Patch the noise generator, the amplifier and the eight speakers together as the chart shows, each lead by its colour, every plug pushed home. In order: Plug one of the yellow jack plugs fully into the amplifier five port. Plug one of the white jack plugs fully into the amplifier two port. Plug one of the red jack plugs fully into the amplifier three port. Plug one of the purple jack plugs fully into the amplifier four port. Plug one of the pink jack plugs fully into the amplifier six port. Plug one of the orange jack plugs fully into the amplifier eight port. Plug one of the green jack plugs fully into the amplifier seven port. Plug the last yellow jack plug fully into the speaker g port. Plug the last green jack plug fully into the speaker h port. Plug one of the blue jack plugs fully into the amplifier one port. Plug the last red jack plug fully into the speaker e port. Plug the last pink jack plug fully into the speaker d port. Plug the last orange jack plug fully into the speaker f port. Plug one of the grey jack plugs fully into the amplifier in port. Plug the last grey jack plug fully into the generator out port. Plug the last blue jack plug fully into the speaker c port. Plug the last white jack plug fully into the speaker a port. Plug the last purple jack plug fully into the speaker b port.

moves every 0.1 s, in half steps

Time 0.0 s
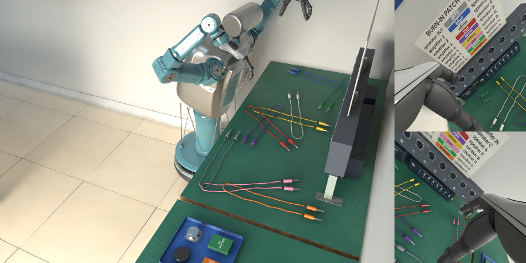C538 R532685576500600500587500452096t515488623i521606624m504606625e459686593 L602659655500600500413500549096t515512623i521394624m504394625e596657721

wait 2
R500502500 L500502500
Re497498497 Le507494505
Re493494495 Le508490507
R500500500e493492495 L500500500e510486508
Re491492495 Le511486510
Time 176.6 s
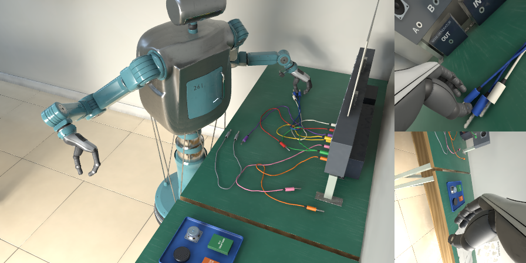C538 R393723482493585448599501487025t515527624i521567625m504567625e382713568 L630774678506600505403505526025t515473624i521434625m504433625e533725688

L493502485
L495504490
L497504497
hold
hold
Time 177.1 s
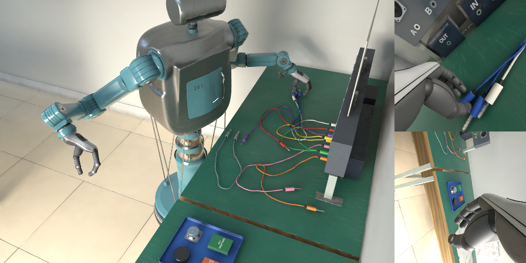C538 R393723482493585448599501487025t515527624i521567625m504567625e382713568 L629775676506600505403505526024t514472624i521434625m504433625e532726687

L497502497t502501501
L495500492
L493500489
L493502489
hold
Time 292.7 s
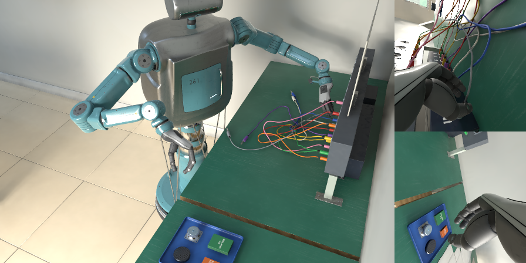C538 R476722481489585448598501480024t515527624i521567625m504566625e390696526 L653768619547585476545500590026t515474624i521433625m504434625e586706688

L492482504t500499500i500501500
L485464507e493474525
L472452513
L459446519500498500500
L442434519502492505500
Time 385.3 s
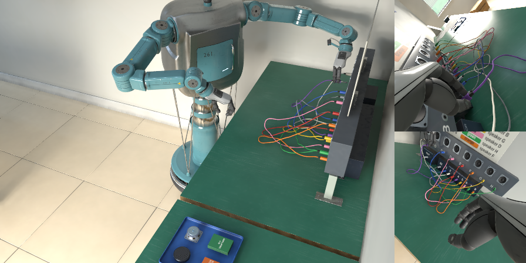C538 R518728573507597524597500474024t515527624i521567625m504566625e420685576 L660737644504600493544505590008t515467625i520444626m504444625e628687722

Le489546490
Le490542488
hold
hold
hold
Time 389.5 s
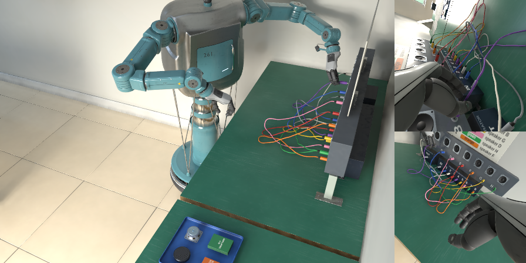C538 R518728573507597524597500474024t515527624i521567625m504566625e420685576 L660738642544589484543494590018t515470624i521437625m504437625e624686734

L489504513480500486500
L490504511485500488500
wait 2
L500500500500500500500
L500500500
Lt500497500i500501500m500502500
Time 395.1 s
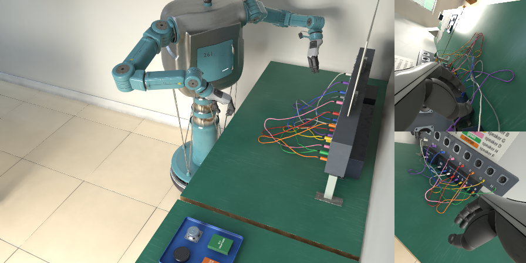C538 R518728573507597524597500474024t515527624i521567625m504566625e420685576 L638728656532594485543499590025t515473624i521433626m504434625e609698747

done
